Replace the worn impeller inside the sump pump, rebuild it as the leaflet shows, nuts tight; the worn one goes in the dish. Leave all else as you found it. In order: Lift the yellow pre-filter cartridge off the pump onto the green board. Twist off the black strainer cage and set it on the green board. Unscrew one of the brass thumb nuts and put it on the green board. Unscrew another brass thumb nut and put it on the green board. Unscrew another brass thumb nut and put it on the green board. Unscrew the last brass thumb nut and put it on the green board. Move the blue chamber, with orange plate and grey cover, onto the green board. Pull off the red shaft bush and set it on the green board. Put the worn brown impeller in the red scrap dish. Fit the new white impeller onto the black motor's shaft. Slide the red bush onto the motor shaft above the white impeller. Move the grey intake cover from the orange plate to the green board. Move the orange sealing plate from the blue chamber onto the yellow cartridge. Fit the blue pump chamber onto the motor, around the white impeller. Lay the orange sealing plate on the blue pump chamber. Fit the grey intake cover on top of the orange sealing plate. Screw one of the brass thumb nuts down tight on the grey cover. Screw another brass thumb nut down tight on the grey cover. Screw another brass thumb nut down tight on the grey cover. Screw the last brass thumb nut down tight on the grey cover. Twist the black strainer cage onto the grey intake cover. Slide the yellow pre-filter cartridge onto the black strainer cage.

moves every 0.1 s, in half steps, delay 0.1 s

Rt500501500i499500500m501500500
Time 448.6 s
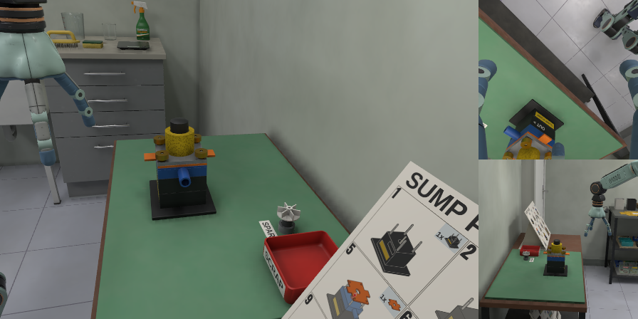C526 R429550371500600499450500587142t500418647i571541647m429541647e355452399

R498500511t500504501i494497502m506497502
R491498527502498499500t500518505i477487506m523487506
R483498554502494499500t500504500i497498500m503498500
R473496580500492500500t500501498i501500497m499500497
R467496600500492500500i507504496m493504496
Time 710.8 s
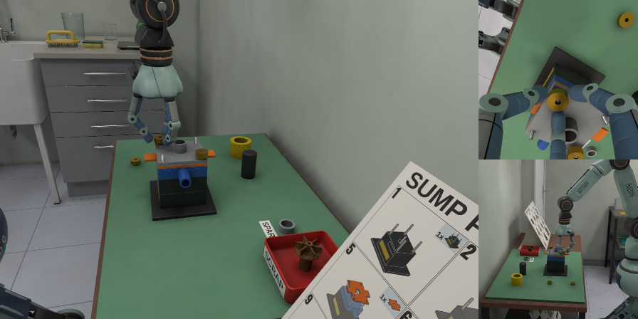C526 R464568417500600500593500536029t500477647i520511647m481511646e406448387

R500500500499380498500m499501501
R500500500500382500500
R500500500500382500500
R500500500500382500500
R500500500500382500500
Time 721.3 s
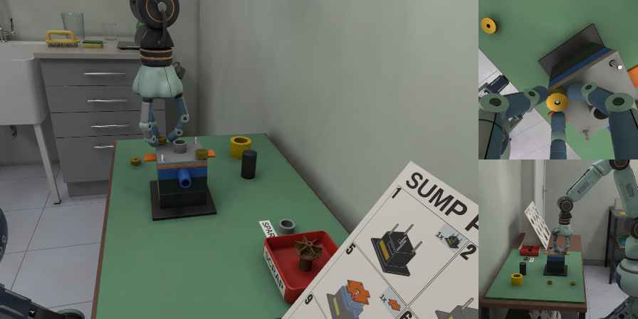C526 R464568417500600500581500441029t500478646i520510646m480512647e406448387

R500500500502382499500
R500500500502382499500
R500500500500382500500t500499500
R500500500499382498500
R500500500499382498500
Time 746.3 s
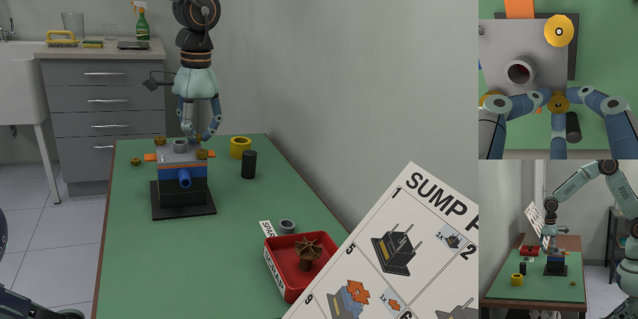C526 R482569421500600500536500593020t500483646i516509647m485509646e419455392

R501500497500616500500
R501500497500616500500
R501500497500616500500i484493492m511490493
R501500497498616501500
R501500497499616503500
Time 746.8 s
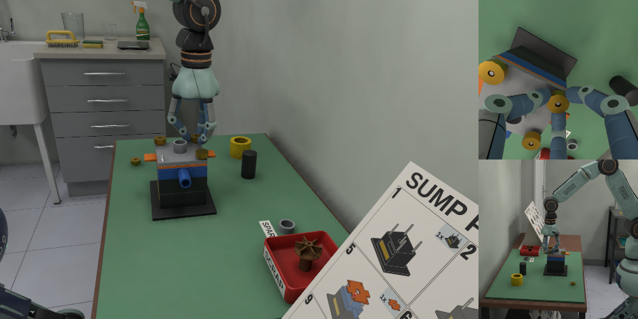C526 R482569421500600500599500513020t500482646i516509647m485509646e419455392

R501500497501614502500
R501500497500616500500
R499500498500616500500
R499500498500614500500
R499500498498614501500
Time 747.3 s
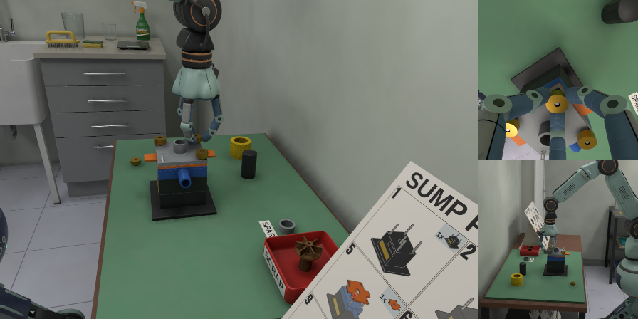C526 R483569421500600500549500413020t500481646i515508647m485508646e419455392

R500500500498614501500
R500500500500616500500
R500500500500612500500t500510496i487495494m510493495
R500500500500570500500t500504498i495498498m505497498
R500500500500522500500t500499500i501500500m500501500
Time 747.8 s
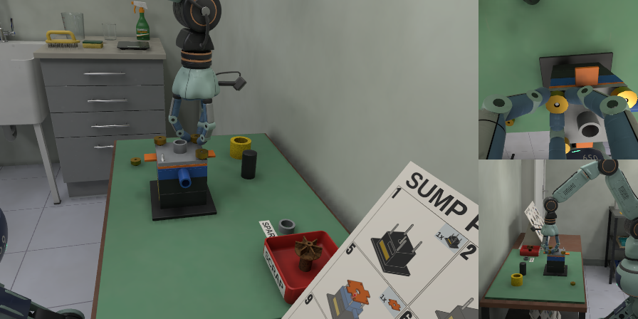C526 R482569421500600500451500413020t500482646i515509647m483508646e419455392

R500498500500484500500t500497500i503501500m498501500
R500498500500460500500t500496500i503501500m498501500
R500496500500428500500
R500496500500400500500t500499500i502501500m499501500
R500496500502384499500i502501500m499502500
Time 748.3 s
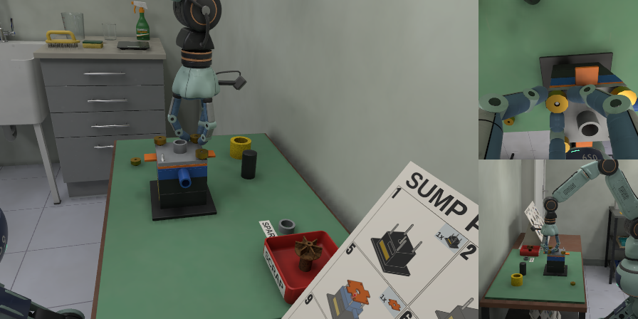C526 R483568421500600500486500401027t500477646i518510647m481509647e419455392

R500498500502382499500
R500500500500380500500
R500500500499382498500
R500500500500380500500
R500500500500380500500
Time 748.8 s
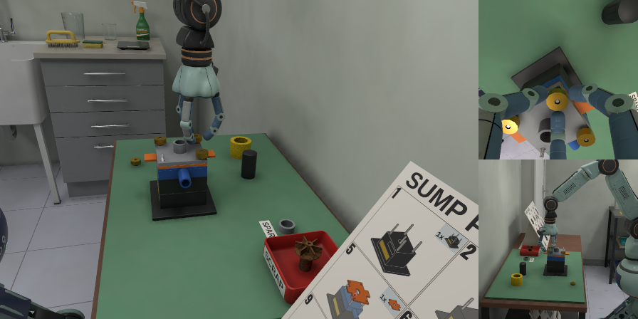C526 R483568421500600500583500444029t500478646i520511647m480511647e418455392

R500502500500382500500
R500500500500382500500
R500500500502382499500
R500500500502380499500
R500500500500380500500
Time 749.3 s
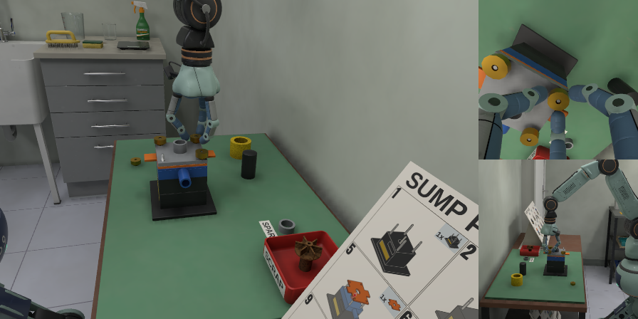C526 R483568421500600500587500549029t500478646i520511647m480511647e418455392

R500500500499380498500
R500500500499382498500
R500500500500382500500
R500500500500382500500
R500500500500380500500
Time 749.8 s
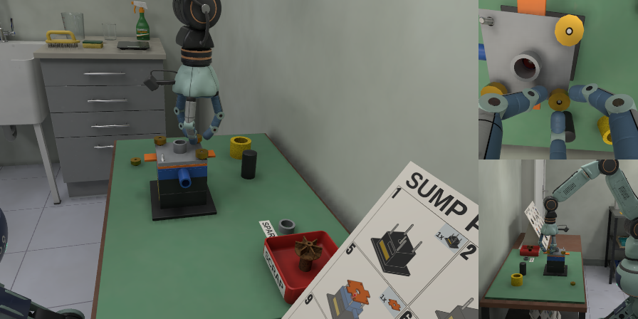C526 R482568421500600500505500600029t500478646i520511647m480511647e419455392

R500500500502380499500
R500502500502380499500t500503501i496498500m503498500
R500504500499382498500t500504501i495497500m505498500
R500506500499386498500t500505500i495497500m505498500
R500504500500420500500t500506500i499499500m501500500
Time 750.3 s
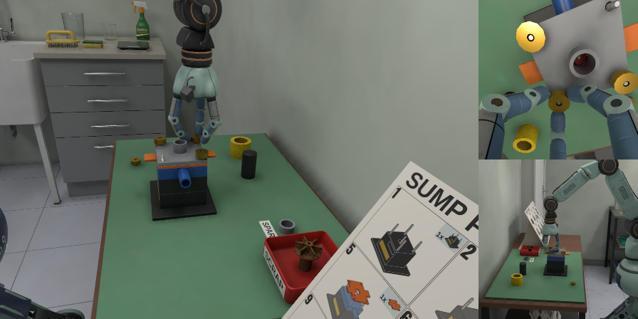C526 R483568421500600500412500548025t500480647i517510647m482510647e419455392

R500502500500468500500t500502499i497498499m503499499
Rt500506497i492494496m509496496
Rt500509495i487491493m515493493
Rt500511495i486490492m516492492
Ri486491492m515493492
R499500498500506500500
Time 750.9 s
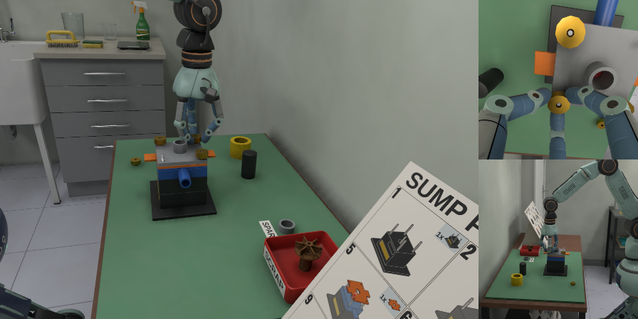C526 R483569421500600500401500514020t500483646i515509647m484508647e419455392

R499500498500544500500m515494492
R499500498500586500500
R499500498500608500500
R500500500500614500500
R500500500500614500500
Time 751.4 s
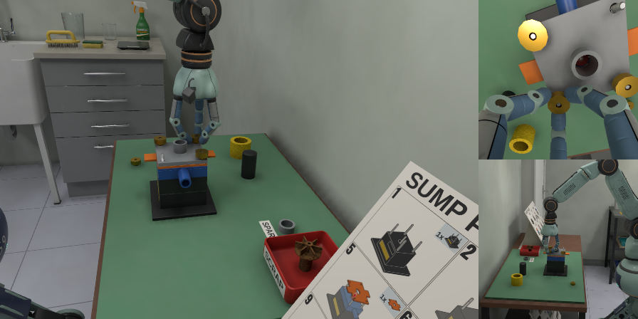C526 R482569421500600500429500571020t500483646i516508647m485510646e419455392

R500500500501614502500
R500500500501614502500i484494492m513491493
R502500499500614500500
R500500500500614500500
R500500500500616500500
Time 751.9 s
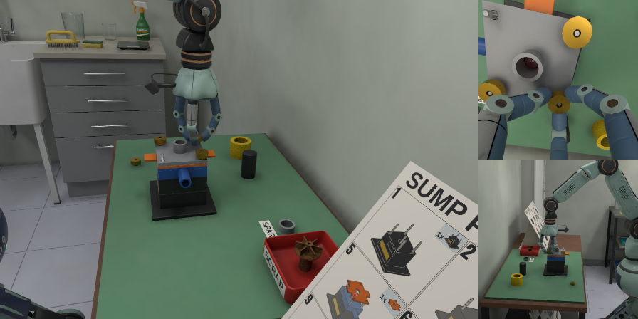C526 R482569421500600500528500596020t500483646i516508647m485510646e419455392

R502500499501616502500
R502500499501614502500i483495492m512491493
R502500499498614501500
R503500501498616501500
R502500499500614500500
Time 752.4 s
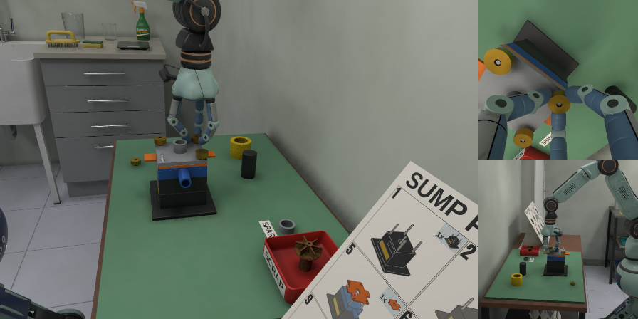C526 R482569421500600500598500521019t500482647i516508647m485509646e419455392

R502500499500614500500
R503500498500614500500
R503500498500614500500
R501500497500616500500
R501500497500614500500
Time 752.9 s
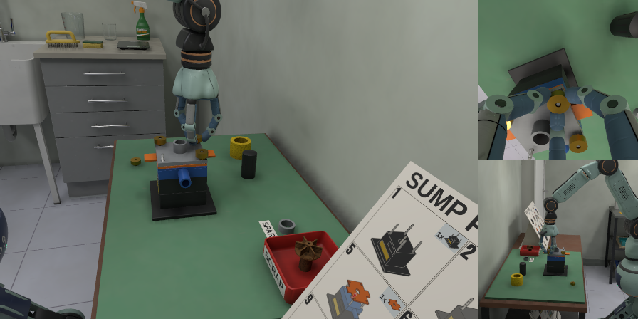C526 R482569421500600500565500424019t500482647i515508647m484508646e419455392

R501500497500614500500
R501500497500616500500
R501500497500614500500
R501500497500608500500
R501500497500572500500
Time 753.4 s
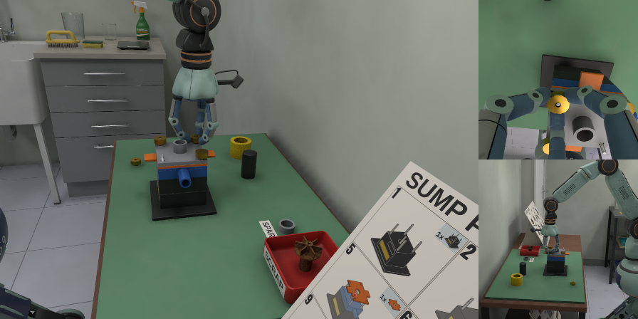C526 R482569421500600500474500403020t500482647i515508647m484508646e419455392

hold
hold
R499500498498500501500
hold
hold
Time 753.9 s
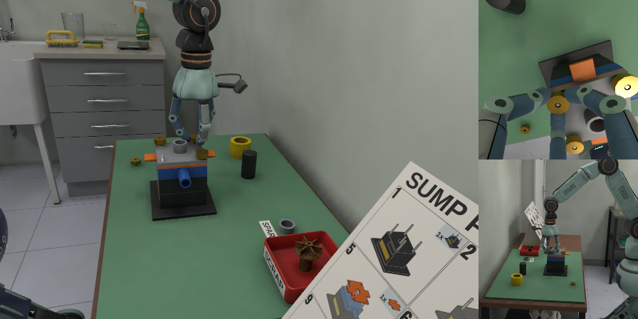C526 R483569421500600500445500416019t500482647i515507646m484509646e419455392

Rt500510496i488497494m511494495
Rt500504498i495499498m504498498
Rt500499500i501500500m499500500
Rt500497500i502501500m497501500
Rt500495500i504503500m496502500
hold
Rm499501500
Ri502502500m500501500
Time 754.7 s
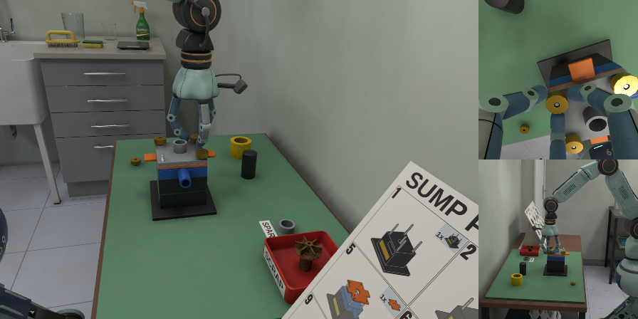C526 R482569421500600500445500416030t500476647i519510647m480511647e419455392

hold
Ri500501500
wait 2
R500476500
R498456501500496500500t500497500i503502500m496502500
R483458511500478500500
R466472522500454500500
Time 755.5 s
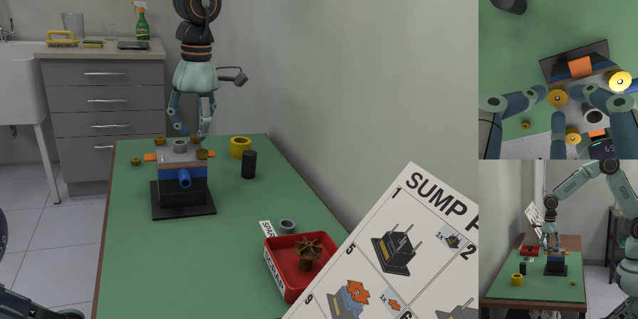C526 R482563421500600500448500415034t500475647i521512647m479512647e415453391

R451496534500424500500
R438518540500402500500
R433530544501394502500
R433534544501390502500
R438542540500388500500
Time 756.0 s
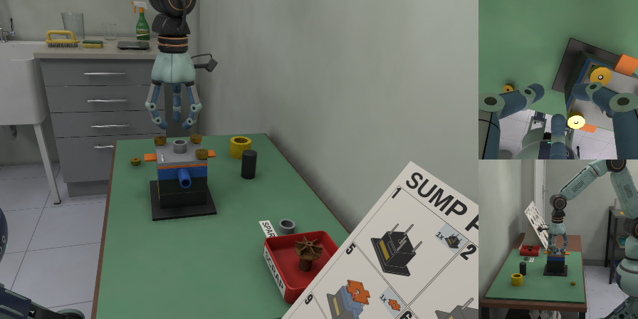C526 R467566431500600500527500404038t500473647i523513647m476514647e409451393

R443550537500390500500
R445554536501392502500
R445556536501390502500
R446558535503390501500
R450556533503396501500
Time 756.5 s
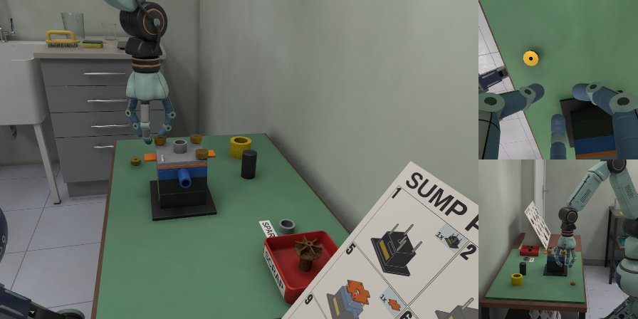C526 R451580441500600499597500475038t500473647i523513647m476514647e411453401

R456548528500414500500
R465538523500440500500
R480522513500468500500
hold
hold
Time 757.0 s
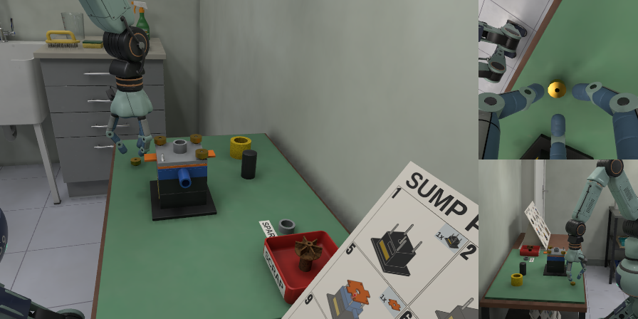C526 R442590447500600499594500533038t500473647i523513647m476514647e413456407

hold
R499524498t500502500i499500500m501500500
R500546496t500506500i495498500m504498500
R501538497
R502520499t500506500i495497500m504497500
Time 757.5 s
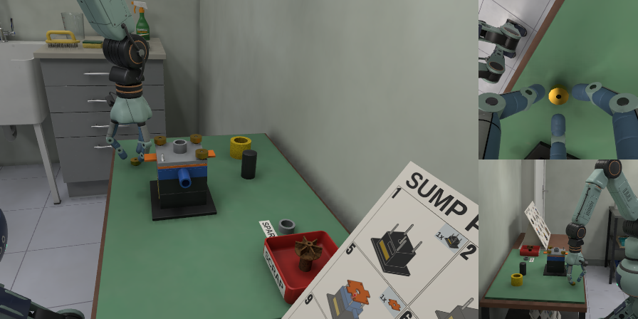C526 R442596446500600499594500533033t500477647i521512647m478513647e416460410

R500508500t500506500i495497500m504497500
Rt500506500i495497500m504497500
Rt500506500i495497500m505498500
Rt500502499i499499499m501500499
Rt500505497i494495496m506497497
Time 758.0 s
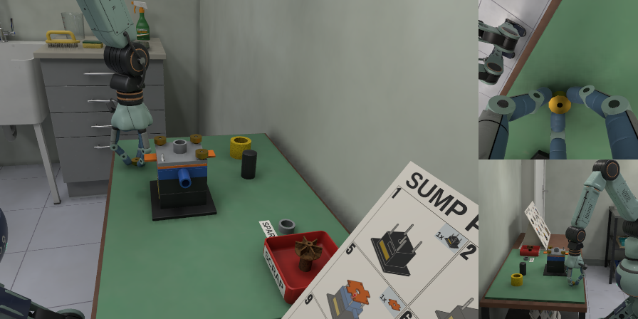C526 R442597447500600500594500533022t500483648i516510648m482510647e416460411

Rt500509495i488492493m511493494
Rt500512494i485491492m514491493
R500496500
R500490500
R503474493501490502500m513493493
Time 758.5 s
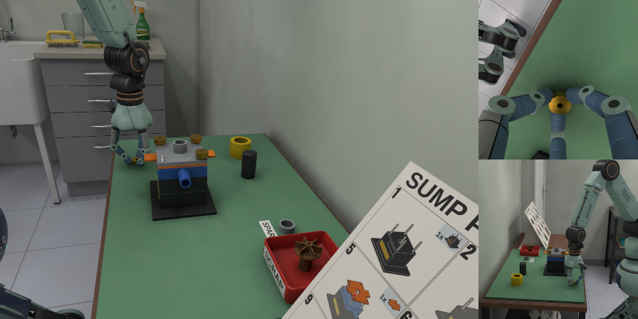C526 R442597446500600500594500533019t500484646i515510646m483509646e416460410

R509454485503472501500t500507497i490494495m509495496
R518440469502444499500
R524432456499418498500t500508496m510495495
R529428445499402498500t500509496i488492494m512494494
R531428442500398500500t500511495i487492493m513493493
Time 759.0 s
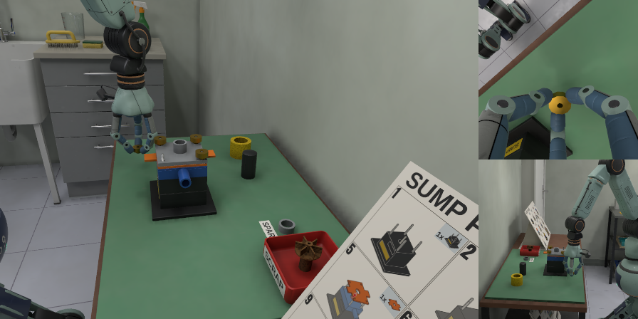C526 R446582439500600501568499574020t500484646i516510647m483509646e408451397

R531432444498398501500i486491492m514493493
R532434446499396498500
R532442446499396498500
R531454444499396498500i485492492m513492493
R534464438499396498500
